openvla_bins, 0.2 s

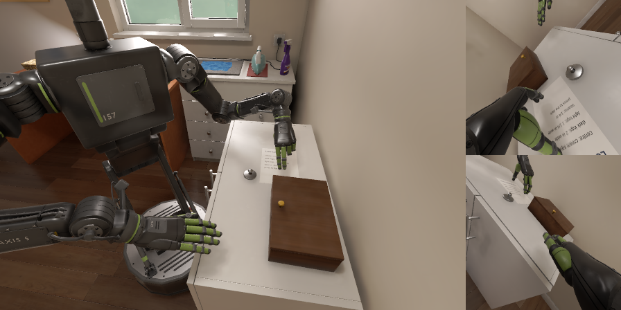R -138 231 537, 12 75 65, 97 -22 8, 29, tips 55 104 74, 26 143 96, 4 153 102, -18 145 98, -40 123 86. L 190 6 818, 19 78 60, 12 -62 77, 96, tips 16 12 123, 23 -106 124, 6 -106 125, -10 -40 67, -21 -39 59. Camera 581, -1 -76 -65

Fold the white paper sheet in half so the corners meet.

128 128 128 128 128 128 79 128 128 128 128 128 128 128 128 128 128 128 128 128 128 128 128 137 132 132 121 141 255 128 128 128 128 128 128 128 128 128 128 128 128 128 128 128
